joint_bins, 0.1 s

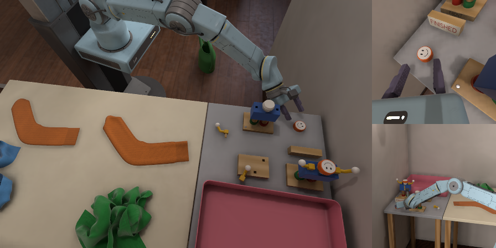R joints 8 73 16 53 85 -40 119, 883 -113 43, 73 -48 -50, -55 -84 0, 52. Torso joints 460. Camera 713 -565 701, -22 38 -90, 91 40 -5

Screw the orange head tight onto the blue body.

128 128 128 129 128 128 129 186 128
